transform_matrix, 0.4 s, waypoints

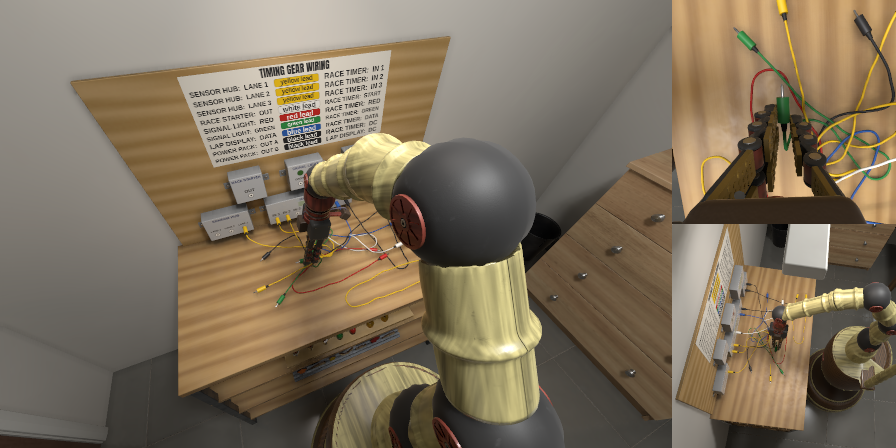R 512 62 114, 1 18 -98, 100 -3 0, 12. Base. Head -22 48. Camera 49 163 776, 62 -25 -74, -37 -93 0
matrix: 0.029 1.000 0.008 0.512 0.983 -0.030 0.180 0.062 0.180 0.003 -0.984 0.114; gripper: 0.012
base: 0.000 0.000 0.000
head: -0.378 0.835

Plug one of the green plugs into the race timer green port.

matrix: 0.566 0.818 0.099 0.557 0.806 -0.575 0.141 0.016 0.173 0.000 -0.985 0.122; gripper: 0.000
head: -0.376 0.835
